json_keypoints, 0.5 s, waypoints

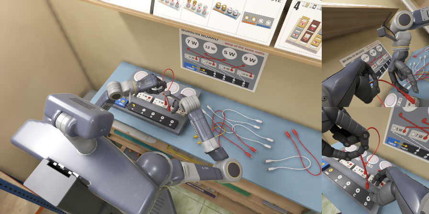R 463 -76 147, -24 39 -89, 96 20 -17, 24, tips 15 28 124, 24 67 125, 6 66 125, -10 40 66, -21 39 60. L 491 -13 240, 48 -47 -74, -53 52 -67, 0, tips 18 -39 107, 19 -52 108, 6 -45 63, -10 -43 56, -22 -41 51. Base. Camera -111 -432 1202, 44 33 -83, 48 -87 -9
{"right": {"points": [492.3, -123.1, 253.0, 442.3, -80.3, 150.3, 484.5, -71.4, 142.8], "thumb": [14.9, 27.5, 124.0], "index": [23.7, 66.5, 125.4], "middle": [6.1, 66.1, 125.0], "ring": [-9.8, 40.1, 66.5], "little": [-21.4, 39.2, 59.9]}, "left": {"points": [433.5, 43.7, 329.4, 485.4, -7.8, 233.7, 496.0, -18.2, 247.1], "thumb": [17.5, -39.0, 107.3], "index": [19.0, -52.0, 108.3], "middle": [6.5, -44.9, 62.8], "ring": [-9.7, -42.7, 55.6], "little": [-21.8, -41.5, 50.7]}, "base": [0.0, 0.0, 0.000]}

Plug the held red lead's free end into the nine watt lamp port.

{"right": {"points": [492.1, -115.8, 253.4, 446.2, -74.1, 149.0, 481.8, -66.7, 142.8], "thumb": [15.9, 33.5, 123.0], "index": [23.7, 63.5, 124.4], "middle": [6.1, 63.1, 124.0], "ring": [-9.8, 40.1, 64.5], "little": [-21.4, 39.2, 57.9]}, "left": {"thumb": [18.6, -47.2, 102.5], "index": [21.0, -44.5, 103.5], "middle": [6.4, -44.7, 62.5], "ring": [-10.1, -42.6, 55.6], "little": [-21.4, -41.5, 50.7]}, "base": [0.1, 0.1, 0.000]}
